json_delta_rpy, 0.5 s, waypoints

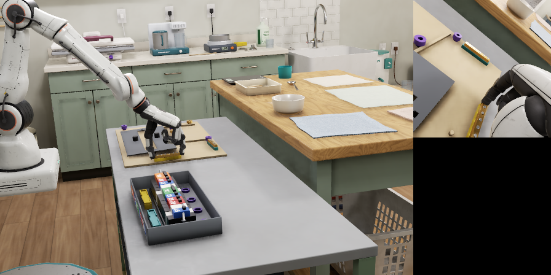R 580 -70 39, 0 0 -100, 100 6 0, 56, tips 22 15 177, 22 123 178, 9 61 96, -14 58 86, -30 58 77. Base. Camera 339 -1883 605, 20 94 -27, 97 -23 -5

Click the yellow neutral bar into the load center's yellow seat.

{"arm": {"position": {"x": -4.6, "y": -14.3, "z": 30.3}, "rotation": {"roll": 0.2, "pitch": -0.2, "yaw": -3.1}, "grip": 0.30, "thumb": {"thumb_x": 0.8, "thumb_y": 15.3, "thumb_z": -0.9}, "index": {"index_x": 1.0, "index_y": -15.7, "index_z": -0.1}, "middle": {"middle_x": 0.0, "middle_y": 1.8, "middle_z": -5.6}, "ring": {"ring_x": -0.5, "ring_y": 2.0, "ring_z": -5.3}, "little": {"little_x": -0.5, "little_y": 1.6, "little_z": -4.7}}}
